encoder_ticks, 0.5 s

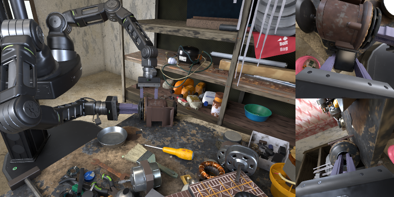R joints 82 100 25 125 112 81 -153, 473 -184 57, 99 -11 0, 1 11 -99, 13. L joints -1 71 27 81 -47 43 -45, 533 -94 29, -2 -26 -96, -100 9 0, 58. Torso joints 388. Camera 439 -937 496, 9 89 -45, 100 -9 2
2986,3190,2334,3466,3325,2972,304,13,2036,2852,2358,2971,1513,2540,1532,58,388

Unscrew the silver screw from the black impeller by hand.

3067,3231,2354,3467,3277,2901,938,13,2037,2853,2363,2975,1511,2547,1515,48,388
